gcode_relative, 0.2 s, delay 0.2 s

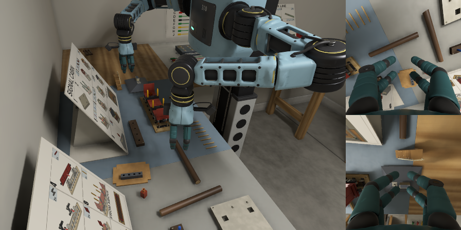R 370 -237 101, -1 0 -100, 3 -100 0, 15, tips 19 -16 131, 19 16 131, -19 15 131, -19 -16 131. L 329 361 127, 1 3 -100, 38 92 3, 30, tips 19 23 131, 19 -23 131, -19 -23 131, -19 23 131. Base. Camera 545 839 588, -30 -76 -58, -94 34 4

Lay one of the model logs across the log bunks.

T1 G91 G1 X0.1 Y0.4 Z0.1 A0.0 B0.0 C0.0 S15.8
T2 G91 G1 X-0.1 Y33.6 Z-23.3 A-0.4 B-0.1 C7.3 S30.2
